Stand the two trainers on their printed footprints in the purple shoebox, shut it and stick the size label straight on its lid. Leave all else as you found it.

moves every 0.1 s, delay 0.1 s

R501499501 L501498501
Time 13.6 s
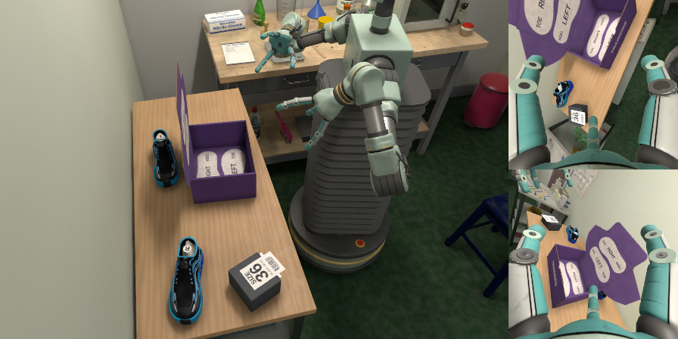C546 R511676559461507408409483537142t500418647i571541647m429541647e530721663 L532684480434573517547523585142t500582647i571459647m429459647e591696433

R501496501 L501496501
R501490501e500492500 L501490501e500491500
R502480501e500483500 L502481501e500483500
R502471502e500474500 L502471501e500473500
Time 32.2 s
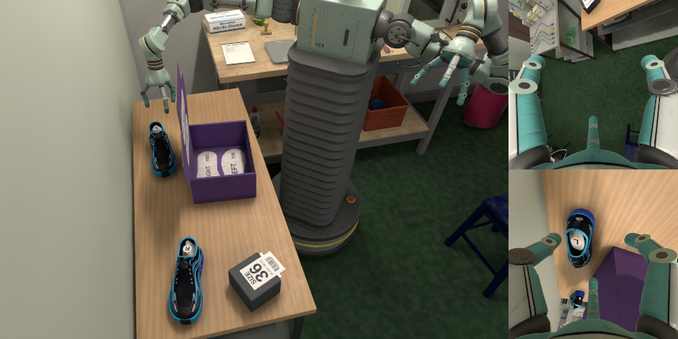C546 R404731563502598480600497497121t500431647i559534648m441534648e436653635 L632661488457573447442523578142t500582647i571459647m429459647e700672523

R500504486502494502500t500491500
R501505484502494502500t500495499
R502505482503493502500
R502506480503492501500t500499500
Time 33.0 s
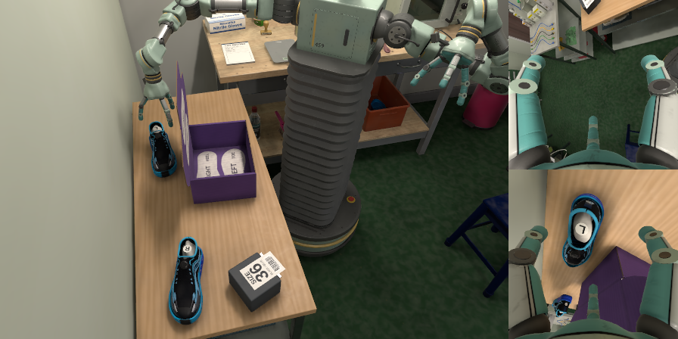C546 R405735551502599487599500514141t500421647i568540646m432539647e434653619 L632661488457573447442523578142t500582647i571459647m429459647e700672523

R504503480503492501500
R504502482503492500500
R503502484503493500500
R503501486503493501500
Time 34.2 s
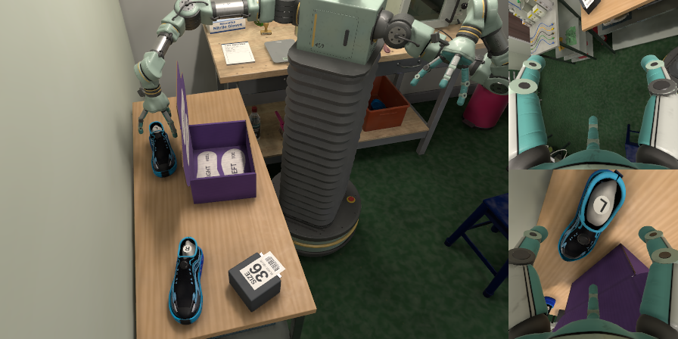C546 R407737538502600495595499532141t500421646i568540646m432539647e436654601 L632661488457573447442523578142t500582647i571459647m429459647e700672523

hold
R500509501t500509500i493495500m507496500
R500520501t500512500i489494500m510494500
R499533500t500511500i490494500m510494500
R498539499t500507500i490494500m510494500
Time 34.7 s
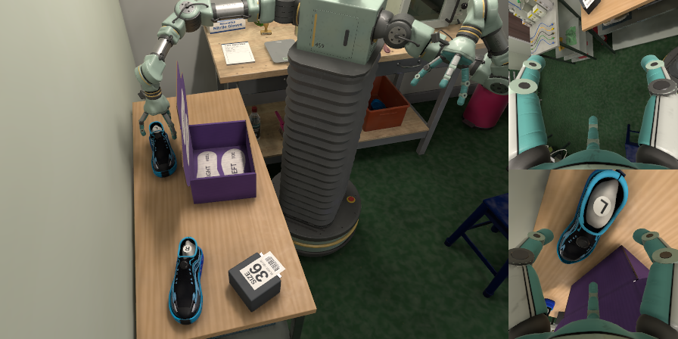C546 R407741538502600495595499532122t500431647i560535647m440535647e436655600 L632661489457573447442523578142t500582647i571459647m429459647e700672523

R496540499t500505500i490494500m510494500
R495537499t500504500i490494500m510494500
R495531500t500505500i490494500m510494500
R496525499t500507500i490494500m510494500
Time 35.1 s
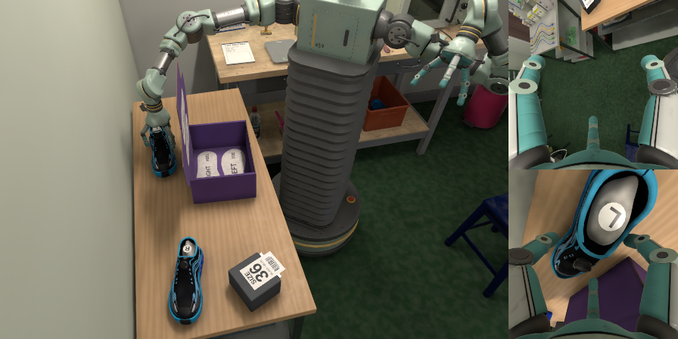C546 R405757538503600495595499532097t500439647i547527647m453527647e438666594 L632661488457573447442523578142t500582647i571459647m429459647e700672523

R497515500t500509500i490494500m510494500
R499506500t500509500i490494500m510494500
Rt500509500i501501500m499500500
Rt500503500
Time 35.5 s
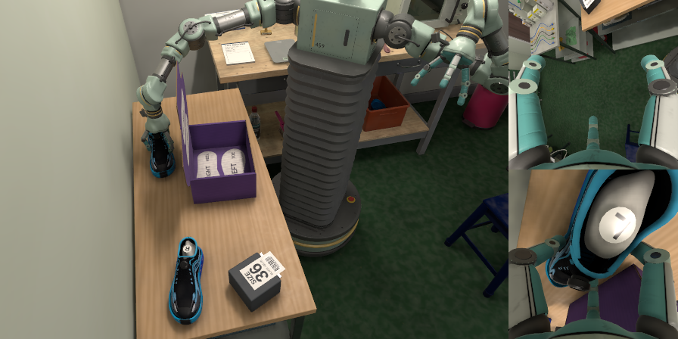C546 R404761537503600495595499532079t500447647i538522646m461523647e439670592 L632661489457573447442523578142t500582647i571459647m429459647e700672523

Rt500504500i492495499m510494498
Rt500511499i481488496m522487495
Rt500518497i473483491m530482490
Rt500519497i480486493m523483492
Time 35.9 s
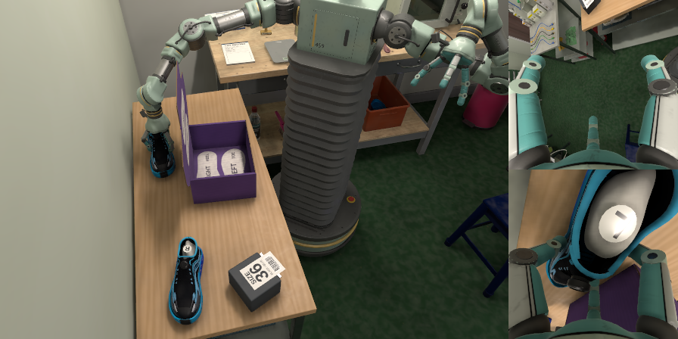C546 R404761537502600495595499532069t500448647i530520645m467523646e439670592 L632661488457573447442523578142t500582647i571459647m429459647e700672523

Rt500527495i487488496m519479492
Rt500528494i493488497m508480495
Rt500526495i494488497m506480495
Rt500522496i496487497m504479496
Rt500520497i498488498m502479496
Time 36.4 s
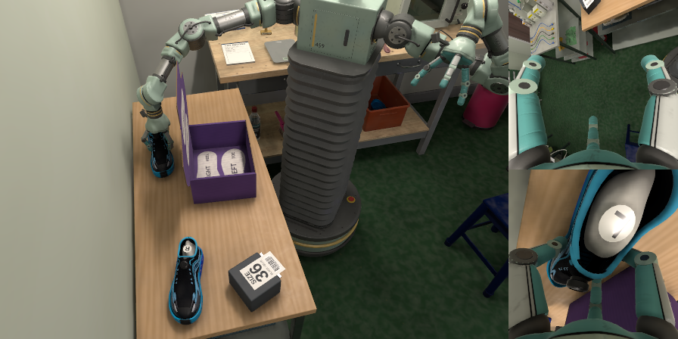C546 R404761537503600495595499532055t500450646i521516644m478520644e439670592 L632661488457573447442523578142t500582647i571459647m429459647e700672523

Rt500519497i501489499m500480497
Rt500519497i503490499m499482497
Ri504491500m499483498
Ri505490500
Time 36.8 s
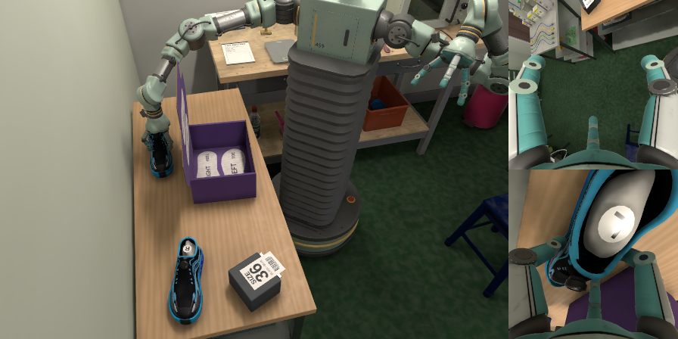C546 R404761537503600495595499532055t500448646i521515644m477518644e439670592 L632661488457573447442523578142t500582647i571459647m429459647e700672523

Ri505489499
hold
R500499501
R500495501
R500490502e498492497
R500483501
R500477501
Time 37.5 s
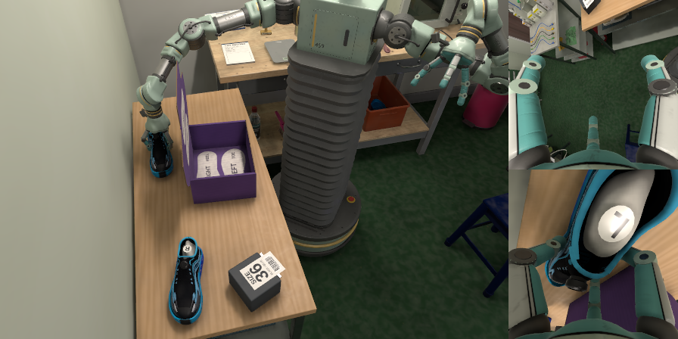C546 R404759537503600495595499532055t500448646i522514644m477517645e438667592 L632661488457573447442523578142t500582647i571459647m429459647e700672523

R501474501
R501475502
R501479501
R501484501
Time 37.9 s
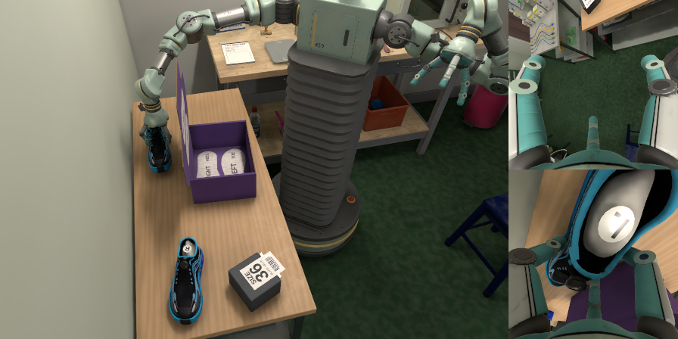C546 R404751537502600495595499532055t500448646i522514644m477517645e437662595 L632661489457573447442523578142t500582647i571459647m429459647e700672523

R500490501
hold
hold
hold
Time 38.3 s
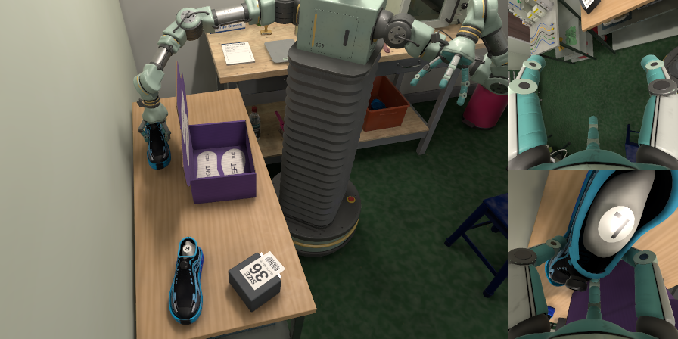C546 R404749537502600495595499532055t500448646i522514644m477517645e437661595 L632661488457573447442523578142t500582647i571459647m429459647e700672523

R501495502500503500500
R502493504500506500500
R502489507501511500500
R502487510501515499500
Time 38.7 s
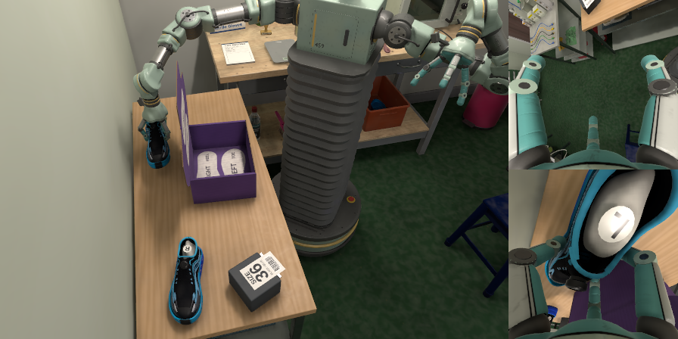C546 R404747538502600495597499526055t500448646i522514644m477517645e437660597 L632661488457573447442523578142t500582647i571459647m429459647e700672523

R501483516501519499500
R502480522500522499500
R503479530500524499500
R503478535500526499500
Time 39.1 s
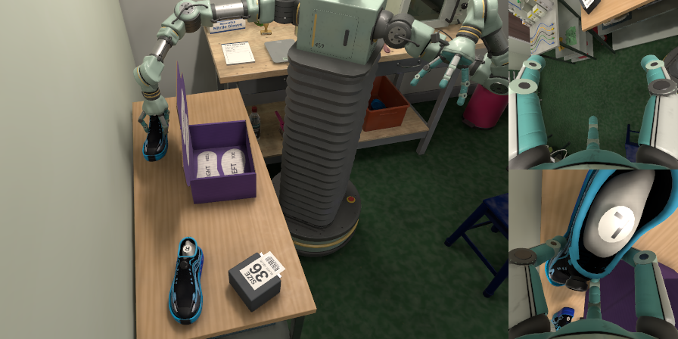C546 R404741545502600495600498501055t500448646i522514644m477517645e435655605 L632661488457573447442523578142t500582647i571459647m429459647e700672523

R502478541501526499500
R502478544501526498500
R502478548501526498500
R503478549501526498500
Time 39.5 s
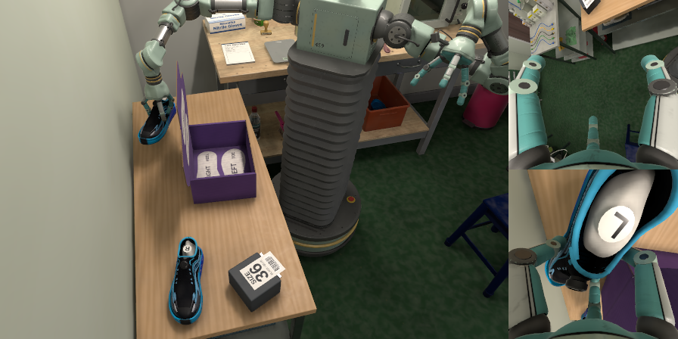C546 R405735557502600495596497474055t500448646i522514644m477517645e434652617 L632661489457573447442523578142t500582647i571459647m429459647e700672523

R506479549501526499500e506504553
R509481549501526499500
R517486549501527499500
R525490548501527499500
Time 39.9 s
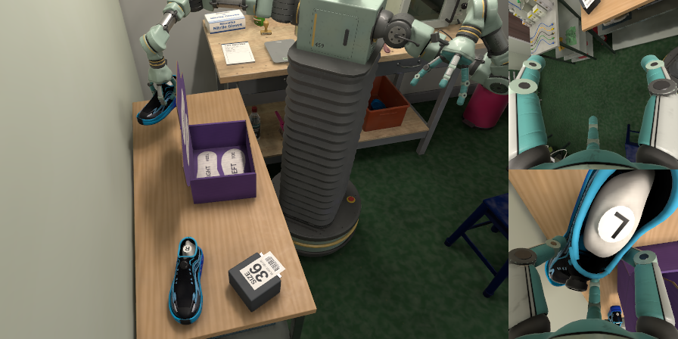C546 R406728574502600495583496445055t500448646i522514644m477517645e436653636 L632661489457573447442523578142t500582647i571459647m429459647e700672523

R535495544501526499500
R541498539502526499500
R545499531502526499500
R546499524502526499500
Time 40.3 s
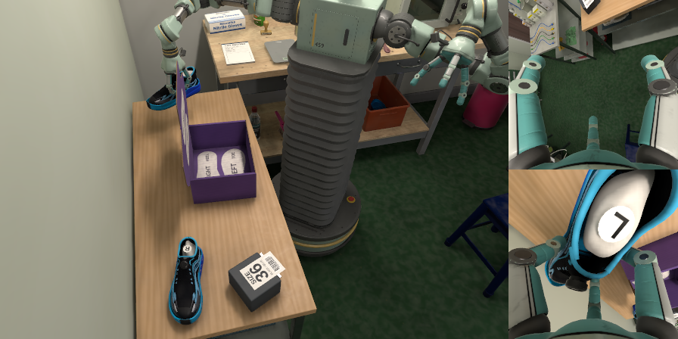C546 R420727591501600496558496419055t500448646i522514644m477517645e444659658 L632661489457573447442523578142t500582647i571459647m429459647e700672523

R545498515502526499500
R543497508502526499500
R540496500501527499500e504503506
R538495494501527499500
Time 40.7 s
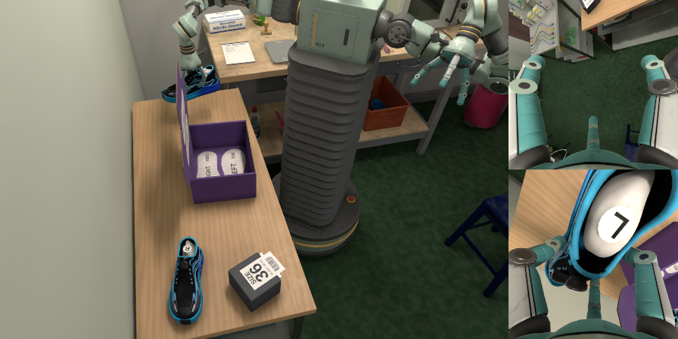C546 R435727595501600498530497405055t500448646i522514644m477517645e448661665 L632661489457573447442523578142t500582647i571459647m429459647e700672523

R536494487501527499500
R535493482502526500500
R533492476501526500500
R531491471501526500500
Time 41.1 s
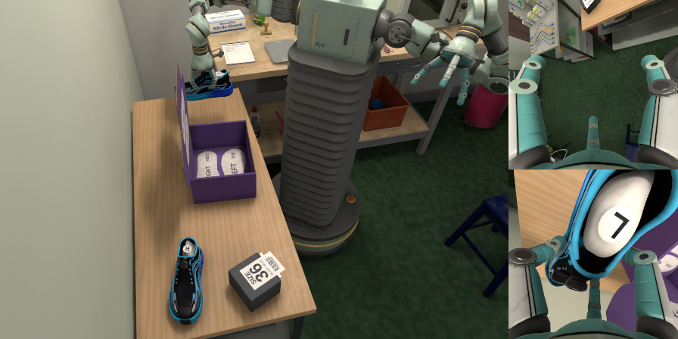C546 R447725589500600499499499400055t500448646i522514644m477517645e444659659 L632661489457573447442523578142t500582647i571459647m429459647e700672523

R528491467501527499500
R526491464501527499500
R524491460501527500500
R523491457501527501500
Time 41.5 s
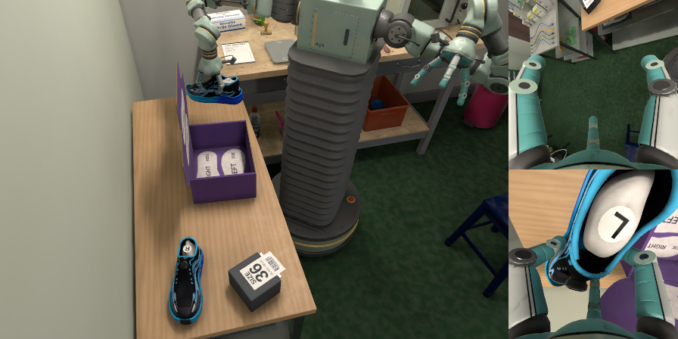C546 R456723578501600500471500404055t500448646i522514644m477517645e440655648 L632661488457573447442523578142t500582647i571459647m429459647e700672523

R521491454501527501500e487481437
R520491452500527500500e492480436 L501499501
R518491450500526500500
R516492449500526500500
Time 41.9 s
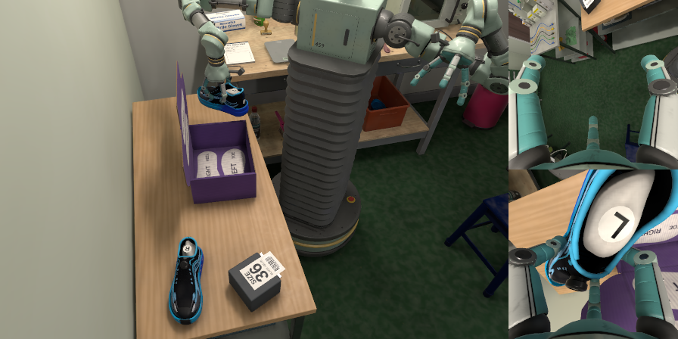C546 R464720559500600501439501421055t500448646i522514644m477517645e435648621 L632661488457573447442523578142t500582647i571459647m429459647e700672523

R514493447500526501500t500520497i504491499m498485497
R512494446500526501500
R511496445500526501500
R509497445500526501500
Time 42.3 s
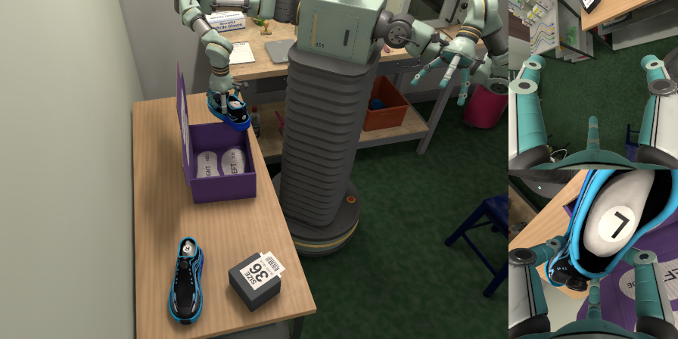C546 R468718540499600502417501444055t500448646i522514644m477517645e437642599 L632661488457573447442523578142t500582647i571459647m429459647e700672523

R507498447500526501500
R505499450500524501500
R503500456500521501500
R502501463500518501500
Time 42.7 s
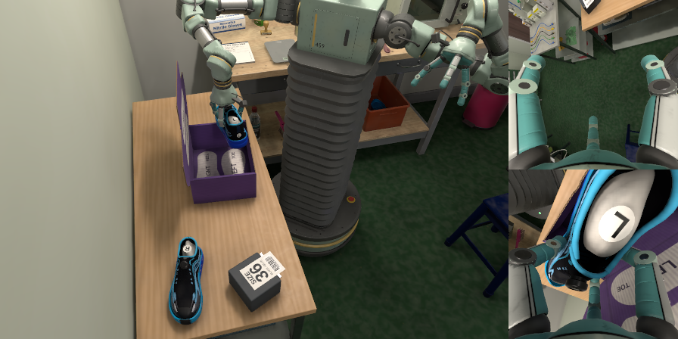C546 R470718524499600503405500468055t500448646i522514644m477517645e441640585 L632661488457573447442523578142t500582647i571459647m429459647e700672523

R501500472500514501500i504490499m499484497
R501500481499510500500
R500499490499506500500
hold
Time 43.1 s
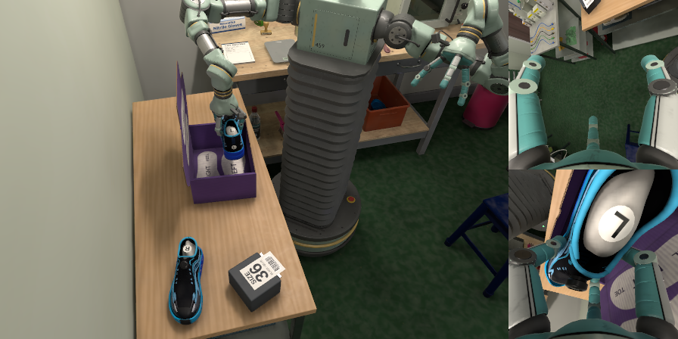C546 R471719513499600504401499485055t500448646i522514644m477517645e447639574 L632661488457573447442523578142t500582647i571459647m429459647e700672523

hold
hold
hold
hold
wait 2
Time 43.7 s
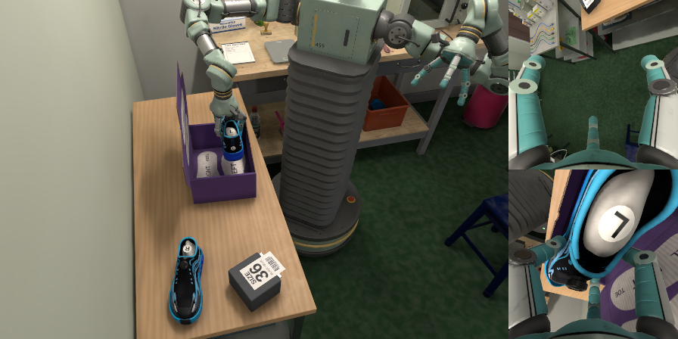C546 R471719513498600504401499486055t500448646i522514644m477517645e447639574 L632661488457573447442523578142t500582647i571459647m429459647e700672523

R499499502
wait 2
R499508500501500498500
R499519499502499497500
R500537498503499496500
R500549498
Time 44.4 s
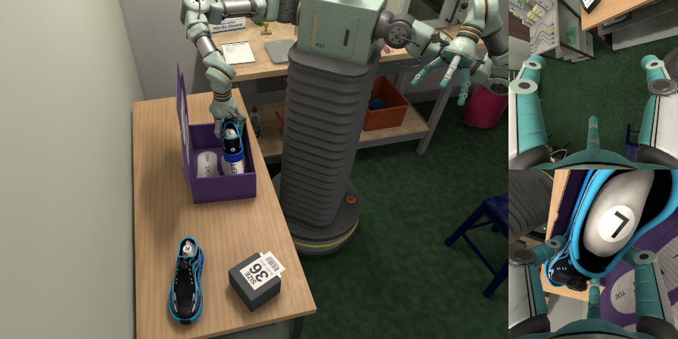C546 R471723513501600505401501486055t500448646i522514644m477517645e447643572 L632661488457573447442523578142t500582647i571459647m429459647e700672523

R500559500501500498500
R499562501
R500555502
R500545502
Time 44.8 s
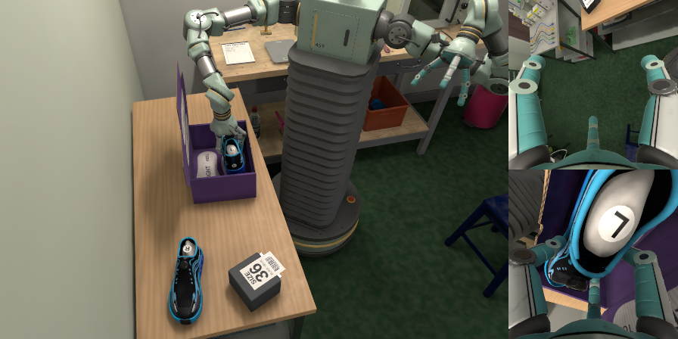C546 R471741512503600507401504485055t500448646i522514644m477517645e448654569 L632661488457573447442523578142t500582647i571459647m429459647e700672523

R500532502
R500525502
R500519501
R500516501
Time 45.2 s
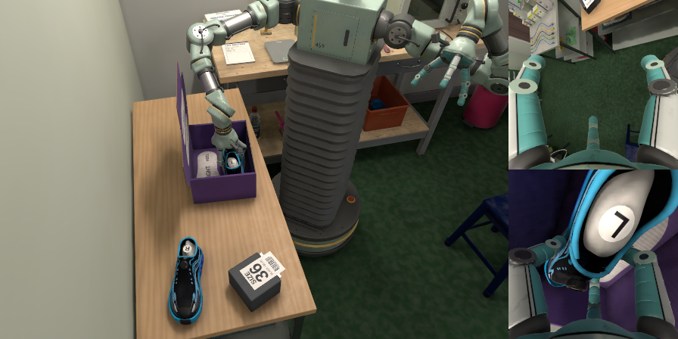C546 R471756512503600507401504485055t500448646i522514644m477517645e450664567 L632661488457573447442523578142t500582647i571459647m429459647e700672523

R500510501
hold
hold
Rt500516498i500496500m502491499
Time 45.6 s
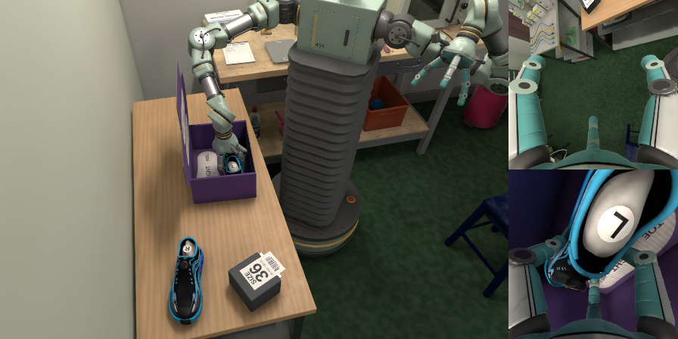C546 R471760512503600507401504485055t500447646i522513644m477516644e450666567 L632661488457573447442523578142t500582647i571459647m429459647e700672523

Rt500506500i501497500m500496500
Rt500499500i501500500m499500500
Rt500498500i503501500m498501500
Rt500497500i504502500m497502500
Rt500497500i505502500m495502500
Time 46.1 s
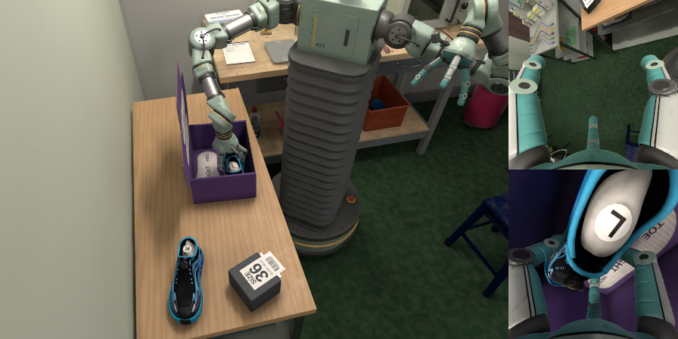C546 R471760512503600507401504485059t500444646i523515644m476518645e450666567 L632661488457573447442523578142t500582647i571459647m429459647e700672523

Rt500489500i522511502m478510501
Rt500480499i530516502m471514501
Rt500484500i527515502m474513501
Rt500494500i521512500
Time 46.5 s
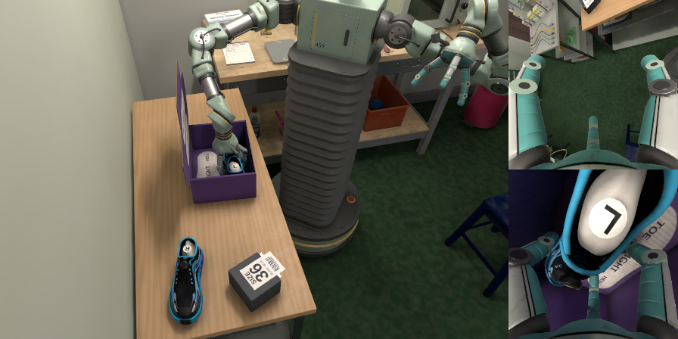C546 R471760512503600507401504485091t500433646i538522646m458526646e450666567 L632661488457573447442523578142t500582647i571459647m429459647e700672523

Rt500503500i515509499
Rt500507500i513507498
Rt500507500i504502500
Rt500505500i498498500
